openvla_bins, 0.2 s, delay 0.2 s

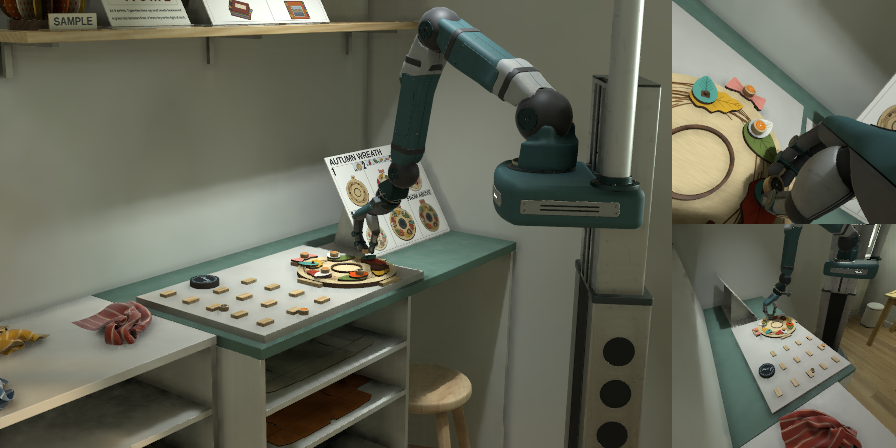R 78 59 2323, 0 97 23, -64 -18 74, 15, tips 15 30 124, 24 61 125, 6 60 126. Base. Camera 676, 0 -97 -24

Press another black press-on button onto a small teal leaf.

128 128 128 128 128 128 0 128 128 128 128 128 128 128 128 128 128 128 128
